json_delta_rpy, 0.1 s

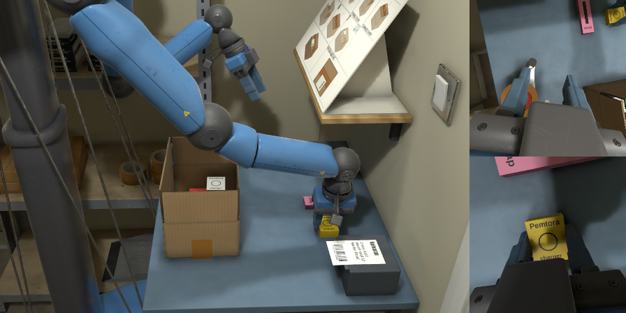R 589 -95 20, -1 25 -97, 100 1 0, 46. L 426 197 255, 47 -17 -86, -34 -94 0, 47. Base. Camera 311 -1073 834, 4 85 -53, 100 -4 1

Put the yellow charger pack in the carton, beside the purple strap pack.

{"right": {"position": {"x": -0.2, "y": -1.0, "z": 2.2}, "rotation": {"roll": 0.5, "pitch": -0.1, "yaw": 0.0}, "grip": 0.39}, "left": {"position": {"x": 2.3, "y": -2.0, "z": -2.1}, "rotation": {"roll": 0.1, "pitch": 0.2, "yaw": 0.0}}}
